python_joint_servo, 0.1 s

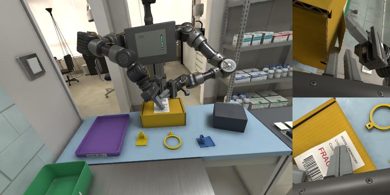R joints 99 12 -113 89 -39 4 -79, 592 22 95, 18 47 -86, 94 -34 1, 0. L joints 46 36 -95 121 38 -29 -49, 510 28 100, 73 -68 -8, 10 0 99, 12. Torso joints 796. Base. Camera 1136 13 464, -87 -10 -49, -3 99 -14
right.servo_j([1.733, 0.210, -1.981, 1.552, -0.673, 0.078, -1.387])
right.gripper.move(0.000)
left.servo_j([0.795, 0.636, -1.661, 2.111, 0.659, -0.509, -0.849])
left.gripper.move(0.012)
torso.move(0.796)
base.move(0.000, 0.000, 0.000)

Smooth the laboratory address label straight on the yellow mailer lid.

right.servo_j([1.739, 0.210, -1.978, 1.557, -0.681, 0.084, -1.380])
right.gripper.move(0.005)
left.servo_j([0.796, 0.637, -1.661, 2.110, 0.658, -0.508, -0.847])
